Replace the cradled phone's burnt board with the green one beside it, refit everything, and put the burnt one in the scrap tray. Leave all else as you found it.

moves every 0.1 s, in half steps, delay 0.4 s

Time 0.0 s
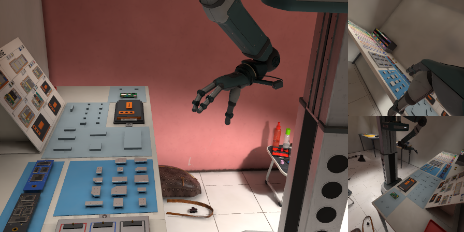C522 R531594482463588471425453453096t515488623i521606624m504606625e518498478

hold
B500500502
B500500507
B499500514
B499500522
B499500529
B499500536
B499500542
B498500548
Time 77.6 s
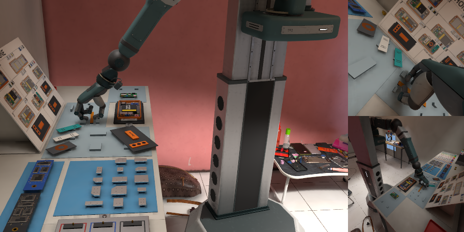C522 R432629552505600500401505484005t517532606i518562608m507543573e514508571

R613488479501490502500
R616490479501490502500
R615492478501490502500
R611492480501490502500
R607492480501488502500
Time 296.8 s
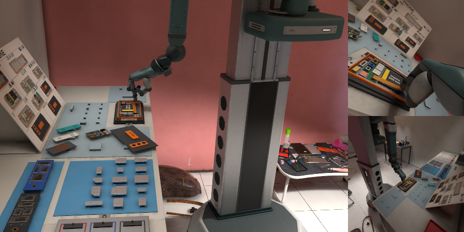C522 R467622588479598497403479511000t522544581i518546624m506544574e518488589

R501510502
R503506501
R505504502
R507504501
R507504501i499500500
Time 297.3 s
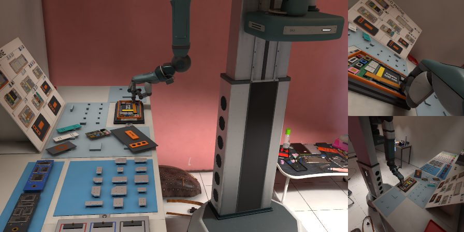C522 R465626592466594497407467516000t521544580i518547624m506544574e516498592

R506504499
R506504499
hold
R503500501i500498499
R503492501i500497499
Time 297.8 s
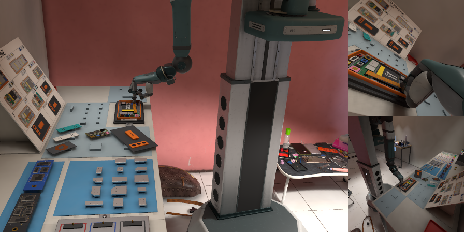C522 R466626592466594497407467516000t521544580i517549625m506544574e516498592

R504482503500502500500
R508474507
R511476508500502500500i500501500
Ri500501500
hold
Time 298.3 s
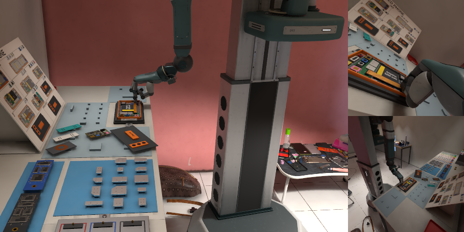C522 R467624592466594497407467516000t521544580i517547624m506544574e516496592

Ri500499500
Ri500498500
Ri500499500
Ri500501500
R496504497
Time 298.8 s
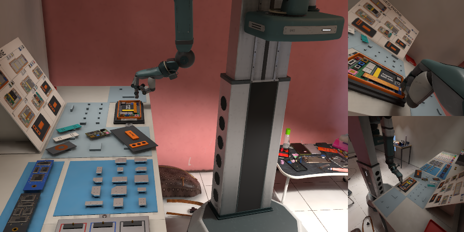C522 R469621593466594497407467517000t521544580i517548624m506544574e517493593

R489514492499498498500
R487520489i500502501
R494520492i500502501
R498516496
R502512499
R502506499
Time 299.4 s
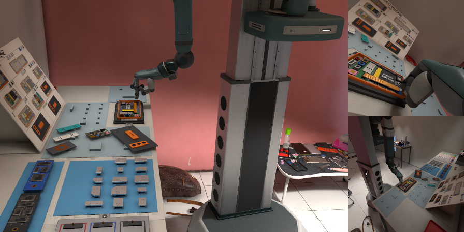C522 R467623592467594497407468517000t521544580i518546624m506544574e516495592

R504504498i499500500
R504504500500500500500
hold
R500496500
R502490499
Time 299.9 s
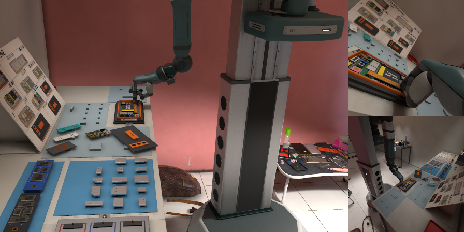C522 R467626591466594496407467516000t521544580i518548625m506544574e516498592

R504482498
R509474495
R512472493
R511474494500500500500
R509482495
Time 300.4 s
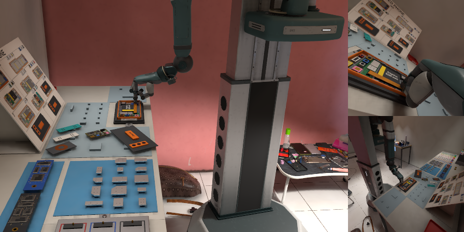C522 R467625591466594496407467516000t521544580i517548625m506544574e516496592

R504492498500500500500
hold
hold
hold
hold
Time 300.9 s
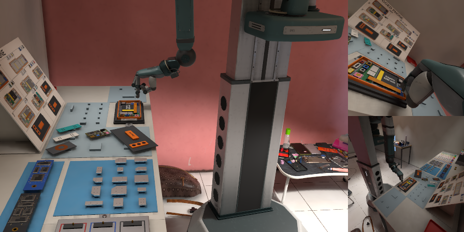C522 R470619590466594496407467516000t521544580i517548625m506544574e517491591

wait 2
R502498487501496497500
R505498470502492495500
R508498446503486489500
R511498426505480484500
R513496414505476479500
R516496406505474479500
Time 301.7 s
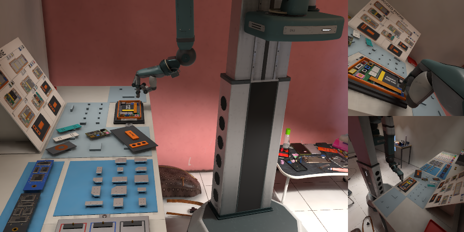C522 R470619588468594495406468514000t521544580i517548625m506544574e517490591

R514496402505474479500
R513496400508474480500
R514496407508474480500
R513496414507476483500
R510496434504482486500
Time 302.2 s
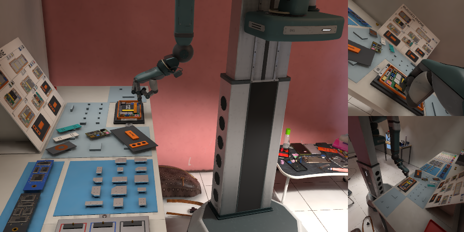C522 R474618566485599495401485492000t521544580i517548625m506544574e520483575

R507498453504488491500
R503498476
R502500490
hold
R502500499500500500500
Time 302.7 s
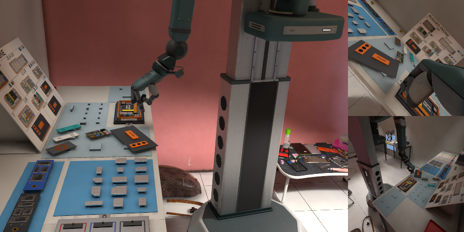C522 R478618547500600500404500473000t521544580i517548625m506544574e524479564

hold
B503500496
B508500490
B514500482
B520500475
R500500500 B526499467
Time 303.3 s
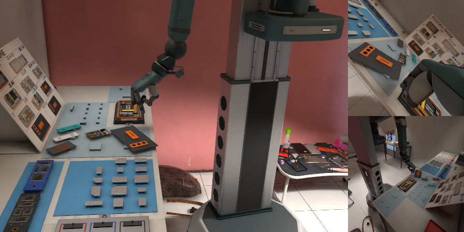C522 R478618546500600500404500472000t521544580i517548625m506544574e524479563

B531499460
R498500501 B536498455
B542498449
B547498443
B550497438
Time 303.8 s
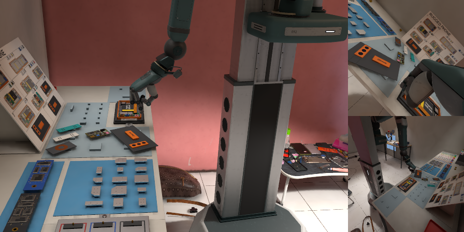C522 R476618547500600500402500481000t521544580i517548625m506544574e523479560

B554497432
B558496428
R500500500 B561496425
B563495421
B566495419
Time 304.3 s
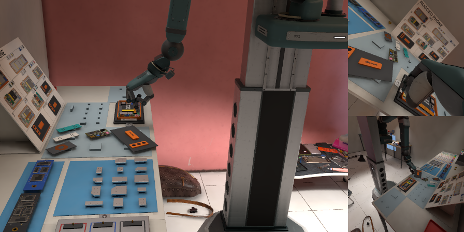C522 R472618550500600500400500502000t521544580i517548625m506544574e521479552

B568495416
B568494416
B569494414
B570494415
B570494416
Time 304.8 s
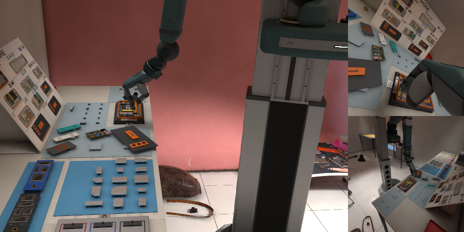C522 R468617554500600500405500530000t521544580i517548625m506544574e515479542

B568494416
B566494419
B565495421
B563495424
B560495427
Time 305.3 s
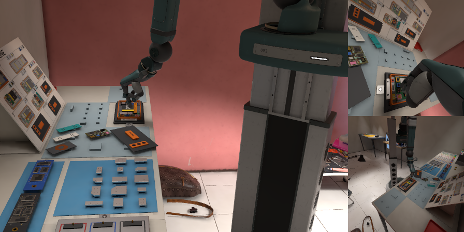C522 R465617560500600500419500559000t521544580i517548625m506544574e506479534

B556495430
B553496436
B548496443
B544497448
B539497454
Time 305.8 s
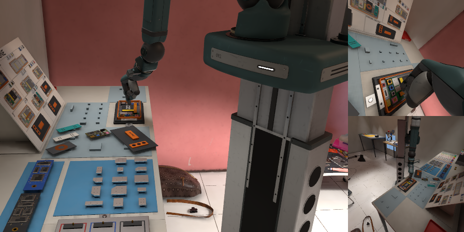C522 R464617566500600500439500579000t521544580i517548625m506544574e496479529

B534498461
R500500500 B529498468
B523499476
R500500500 B518499483
R499500498 B512499489
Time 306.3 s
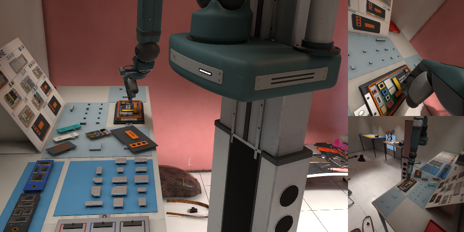C522 R465618571500600500457500590000t521544580i517548625m506544574e489479528

R500500500 B506499493
hold
hold
hold
hold
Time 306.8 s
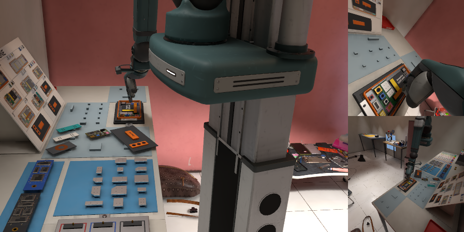C522 R464618571500600500464500593000t521544580i517548625m506544574e485479527

hold
hold
hold
hold
B500500500
